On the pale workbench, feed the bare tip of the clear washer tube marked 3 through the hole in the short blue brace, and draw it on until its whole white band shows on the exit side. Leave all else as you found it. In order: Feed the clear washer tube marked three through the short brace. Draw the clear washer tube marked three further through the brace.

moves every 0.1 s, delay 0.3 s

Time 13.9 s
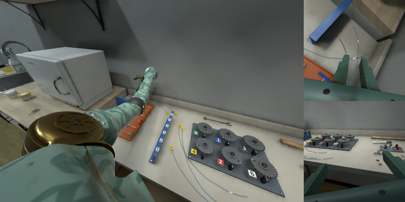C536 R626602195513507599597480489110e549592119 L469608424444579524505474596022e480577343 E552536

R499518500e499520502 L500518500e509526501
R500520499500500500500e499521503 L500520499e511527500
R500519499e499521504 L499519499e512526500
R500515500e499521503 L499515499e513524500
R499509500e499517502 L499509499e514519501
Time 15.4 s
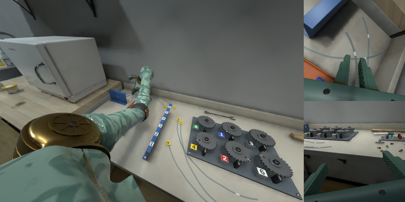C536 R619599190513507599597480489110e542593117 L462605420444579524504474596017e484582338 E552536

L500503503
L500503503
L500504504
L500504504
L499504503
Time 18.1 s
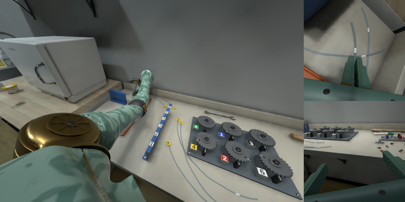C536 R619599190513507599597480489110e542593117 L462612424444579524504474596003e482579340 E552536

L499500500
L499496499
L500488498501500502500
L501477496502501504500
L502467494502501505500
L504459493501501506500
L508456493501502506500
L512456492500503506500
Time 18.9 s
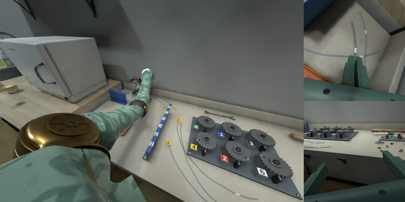C536 R619599190513507599597480489110e542593117 L462607424442577525506473596003e483579340 E552536

L515457492499504505500
L516456492498504505500
L516456492498504505500
L516457492499503505500
L517458492499503505500
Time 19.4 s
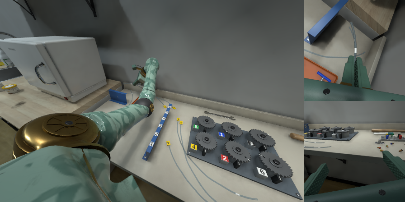C536 R619599190513507599597480489110e542593117 L467587420436571529512472595003e491575339 E552536

L517457492498504504500
L517457491498506504500
L516457491499507504500
L517458490499508504500
L517458489499509504500
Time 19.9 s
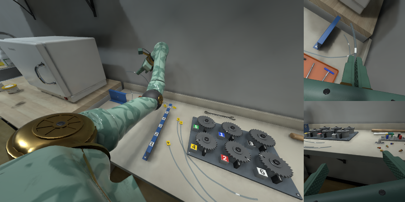C536 R619599190513507599597480489110e542593117 L477562416432566532522477595003e501563338 E552536

L517458489500511504500
L517459488500512503500
L518459487499513503500e513482490
L518460487499514503500
L518460487500514502500
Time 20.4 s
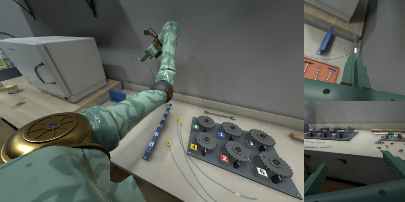C536 R619599190513507599597480489110e542593117 L486539410434562542539481590003e509552334 E552536

L518460487500514502500
L517461487499514502500
L516465488499513502500
L513470490500510502500
L510477493500508502500
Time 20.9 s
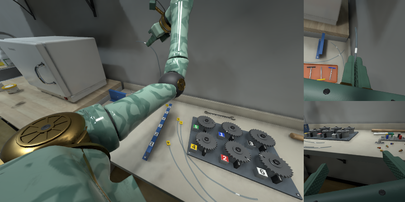C536 R619599190513507599597480489110e542593117 L496518403443560557561484578003e517541328 E552536

L507484495500506501500
L504490497
L502496498500501500500
hold
hold
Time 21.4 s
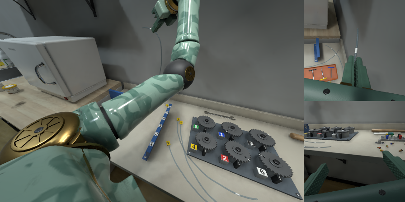C536 R619599190513507599597480489110e542593117 L503503398452559565574487566003e520530323 E552536

hold
hold
hold
hold
hold
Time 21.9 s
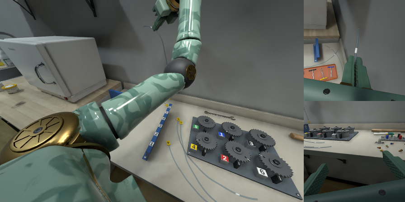C536 R619599190513507599597480489110e542593117 L503502398453558566575487565003e520530322 E552536

hold
hold
hold
hold
hold
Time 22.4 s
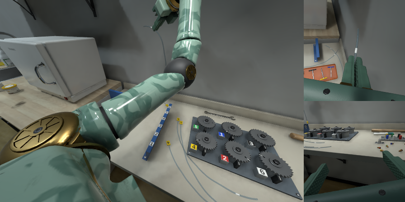C536 R619599190513507599597480489110e542593117 L503502398453559566575487565003e520530322 E552536

hold
hold
hold
hold
hold
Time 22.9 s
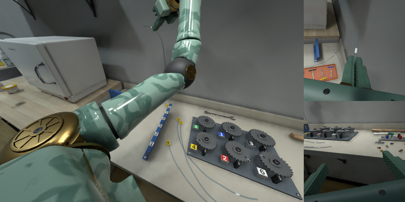C536 R619599190513507599597480489110e542593117 L503502398453559566575487565003e520530322 E552536

hold
hold
hold
hold
hold
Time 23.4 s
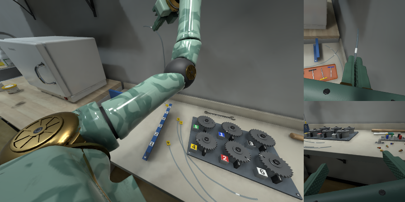C536 R619599190513507599597480489110e542593117 L503502398453559566575487565003e520530322 E552536

hold
hold
hold
hold
hold
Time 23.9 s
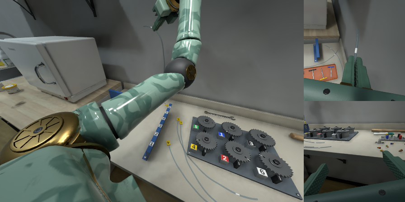C536 R619599190513507599597480489110e542593117 L503502398453559566575487565003e520530322 E552536

hold
hold
hold
hold
hold
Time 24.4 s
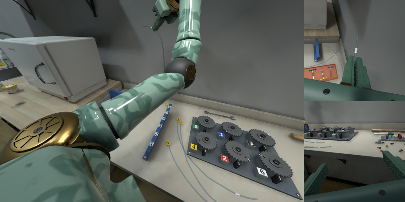C536 R619599190513507599597480489110e542593117 L503502398453559566575487565003e520530322 E552536

L491500496500503500500
L481500490500505501500
L470501484500508501500
L462501480499510502500
L456501476499511502500
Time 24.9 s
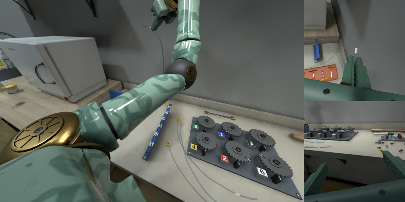C536 R619599190513507599597480489110e542593117 L502502397454559567576487564003e520530322 E552536

L454502475499511502500
L454502475499512502500
L454501475499512502500
L454501474499512502500
L454501474499512502500
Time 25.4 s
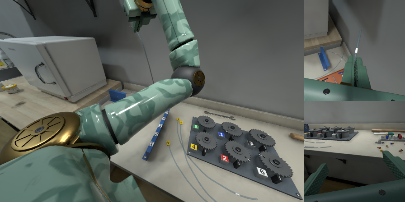C536 R619599190513507599597480489110e542593117 L482503387466558574587490549003e525533317 E552536

L454501474499512502500
L454501474499512502500
L454501474499512502500
L455501475499512502500
L455501474499512502500
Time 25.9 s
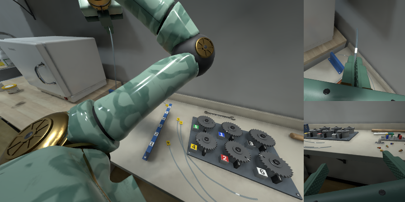C536 R619599190513507599597480489110e542593117 L455504372483558580597494525003e522515311 E552536

L455501474499512502500
L455502474499512502500
L455503475500513502500e444459484
L457510478500513502500e444471495
L461521481499512502500e448484508
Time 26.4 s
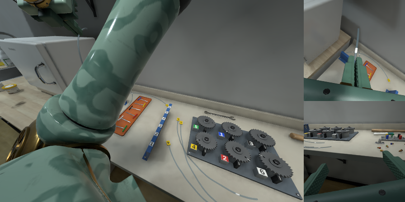C536 R619599190513507599597480489110e542593117 L431505358499559580600497503003e504487304 E552536

L473535491498510501500e460497522
L487546501498507501500e474505525
L498552508498504501500e486509524
L505553511498503501500e493511524
L508552512498502501500
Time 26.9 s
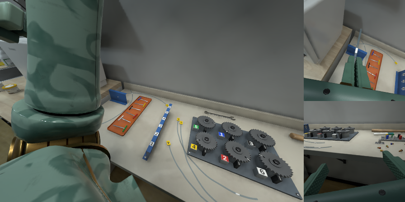C536 R619599190513507599597480489110e542593117 L412517350515561578598500482003e477474304 E552536

L509552514498502500500
L509550515498501500500
L510550516498501500500
L512549518498501501500
L513549519
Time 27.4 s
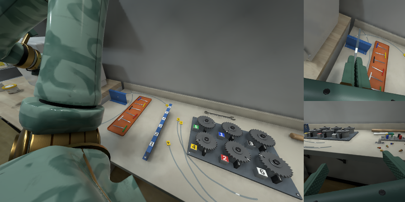C536 R619599190513507599597480489110e542593117 L415545356519564575597500476003e472480317 E552536

L513548520498500500500
L513548520
L514547520499500501500
L514547520
L515545519
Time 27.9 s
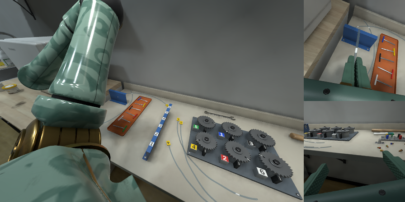C536 R619599190513507599597480489110e542593117 L422571367519566572597499475003e471493332 E552536

L514542518
L512536516
L510529513
L508520509
L505513506
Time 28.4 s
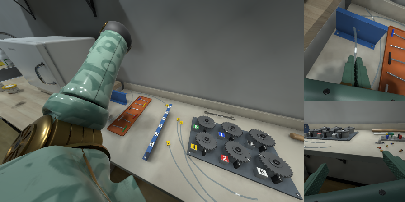C536 R619599190513507599597480489110e542593117 L429595377519567572597500474003e472509342 E552536

L502507503
hold
hold
hold
hold
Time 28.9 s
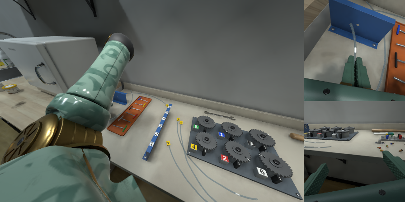C536 R619599190513507599597480489110e542593117 L432604381519567572597500474003e473516345 E552536

hold
hold
hold
hold
hold
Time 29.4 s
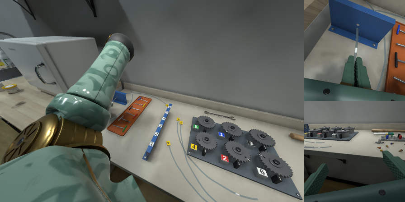C536 R619599190513507599597480489110e542593117 L432604381519567572597500474003e473516345 E552536

hold
hold
hold
hold
hold
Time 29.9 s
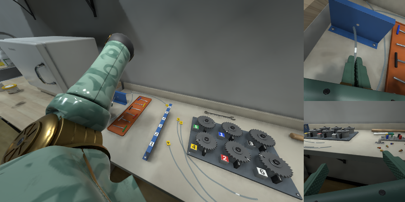C536 R619599190513507599597480489110e542593117 L432604381519567572597500474003e473516345 E552536

hold
hold
hold
hold
hold
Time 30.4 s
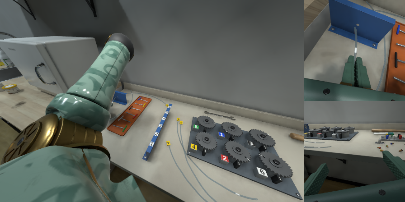C536 R619599190513507599597480489110e542593117 L432604381519567572597500474003e473516345 E552536

hold
hold
hold
hold
hold
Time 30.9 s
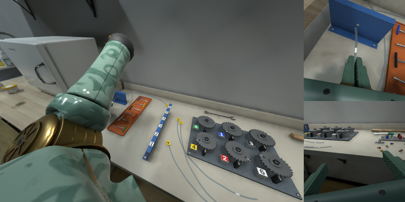C536 R619599190513507599597480489110e542593117 L432604381519567572597500474003e473516345 E552536

hold
hold
L501501502
L503502504
L504503505e502501500
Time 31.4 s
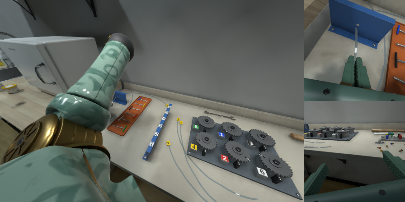C536 R619599190513507599597480489110e542593117 L432604381519567572597500474003e473516345 E552536

L503503506e501500500
L502502505e501500500
L502501503
hold
L500500500
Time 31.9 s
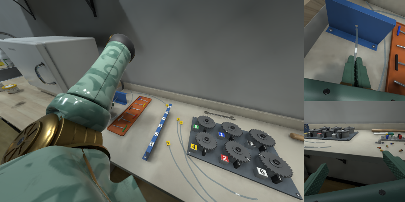C536 R619599190513507599597480489110e542593117 L433605383519567572597500474003e473517346 E552536

hold
hold
hold
hold
L499500501
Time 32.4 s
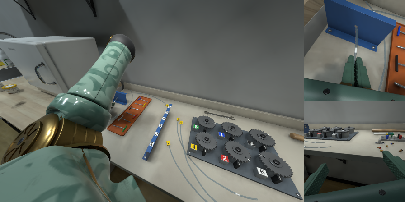C536 R619599190513507599597480489110e542593117 L434606384519567572597500474003e474517346 E552536

L499500502
L499500502
hold
L500500501
L500500503
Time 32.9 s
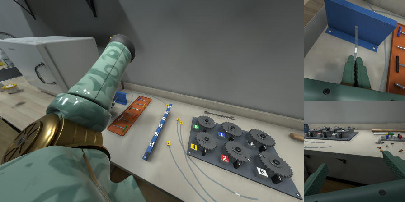C536 R619599190513507599597480489110e542593117 L434606384519567572597500474003e474517346 E552536

L501500504
L501500504
L500500504
L500500504
L500500503
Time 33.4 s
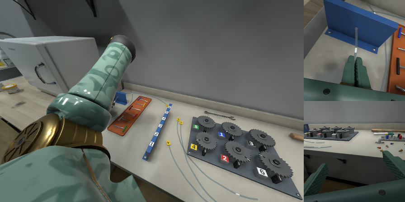C536 R619599190513507599597480489110e542593117 L434606386519567572597500474003e474518346 E552536

hold
hold
hold
hold
L499500504499502500500
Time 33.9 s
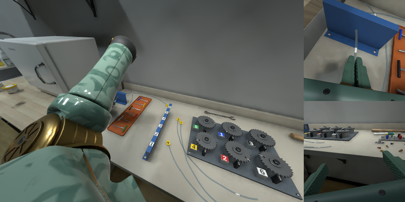C536 R619599190513507599597480489110e542593117 L434606387519567572597500474003e474518346 E552536

L499499508498503500500
L499499513498505500500
L500498516499506501500
L501498517499506501500
L502498517498506501500
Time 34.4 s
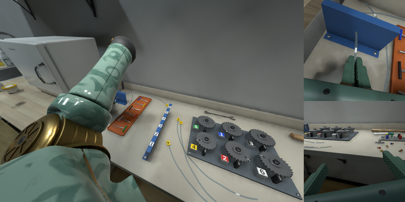C536 R619599190513507599597480489110e542593117 L434606390521568570596500471003e474518346 E552536

L503498516498505500500e496501501
L503498514499504500500e496501501
L502498510500503500500e499499500
L501498507500502500500
L501498504500501500500
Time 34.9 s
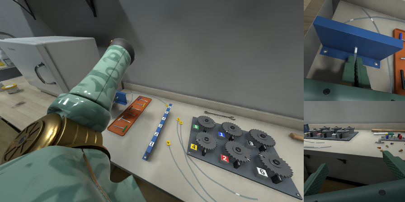C536 R619599190513507599597480489110e542593117 L435605399528570565592499461003e473520347 E552536

hold
hold
hold
hold
hold
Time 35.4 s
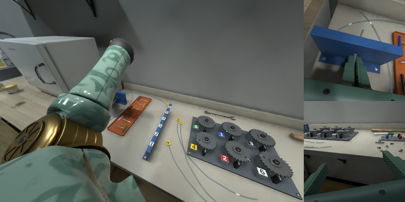C536 R619599190513507599597480489110e542593117 L435604401529571564591500459003e472520347 E552536

hold
hold
hold
hold
L500500500500500500540
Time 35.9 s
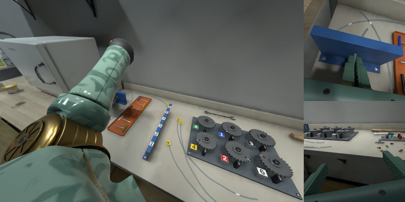C536 R619599190513507599597480489110e542593117 L435604401529571564591500459003e472520347 E552536

L500500500500500500540
L500500500500500500540
L499500500500500500514
hold
L500499499
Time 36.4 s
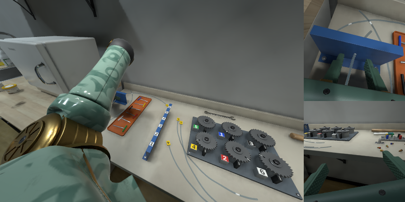C536 R619599190513507599597480489110e542593117 L436605401529571564591500459052e472520347 E552536

L500499499499500500500
L499496499497500502500
L498492499495499504500
L498487497492498507500
L497483496489497509500
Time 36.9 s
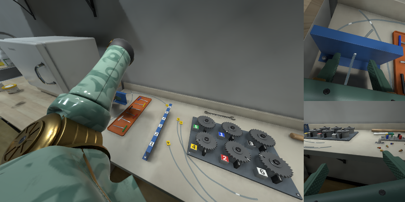C536 R619599190513507599597480489110e542593117 L435604401529572564591500459056e472520347 E552536

L496480495487496511500
L496478496486495512500
L498478499486496512500
L501479505487498513500
L508483517490500514500
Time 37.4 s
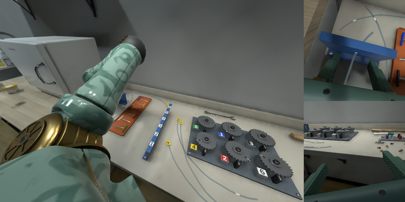C536 R619599190513507599597480489110e542593117 L434596399514585551593507463056e483518343 E552536

L516487529493502515500
L517495531494503512500
L513500526493501508500
L507503518494499505500
L504503512496499503500
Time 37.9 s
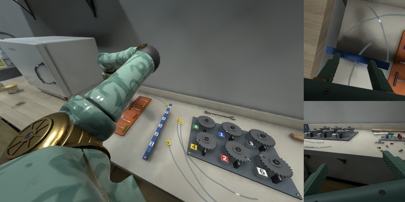C536 R619599190513507599597480489110e542593117 L437587406493593535590521463056e495524340 E552536

L502502505
hold
L500500500500500500500
L500500500
hold
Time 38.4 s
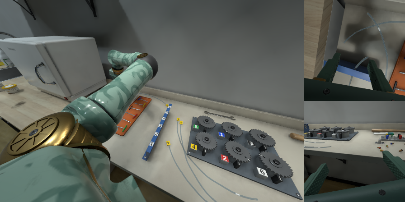C536 R619599190513507599597480489110e542593117 L442588415484595526588526460056e494531343 E552536

L500500499500500500470
L502502497
L505506495
L508512493
L510516492
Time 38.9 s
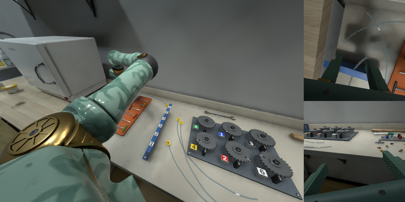C536 R619599190513507599597480489110e542593117 L442588415484595526588526461032e494531343 E552536

L507519494
L503521497
L499520500
L498516502
L497511502
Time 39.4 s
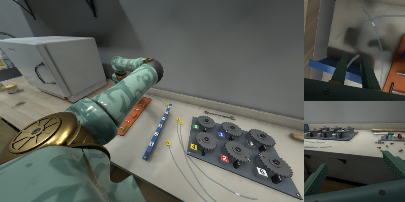C536 R619599190513507599597480489110e542593117 L446596412484595526588526460026e499535341 E552536

L498507501
L498504500
hold
L500500500
hold
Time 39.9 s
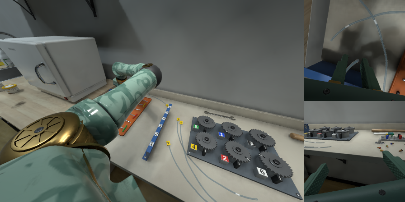C536 R619599190513507599597480489110e542593117 L445603412484595526588526460026e498540342 E552536

L500499500500500500474
hold
hold
hold
hold
hold
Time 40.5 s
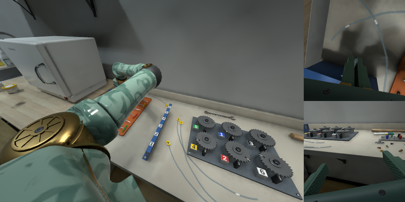C536 R619599190513507599597480489110e542593117 L445603412484595526588526460004e498540342 E552536

hold
hold
L500500500
L501500504501501499500
L502500508503501499500
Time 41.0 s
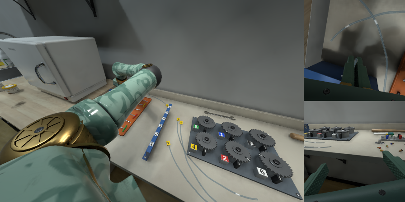C536 R619599190513507599597480489110e542593117 L445603412484595526588526460004e498540342 E552536

L503500514505501498500
L504501517506502497500
L504501517506502497500e493499503
L503501514506501498500e495499503
L503500511504501498500
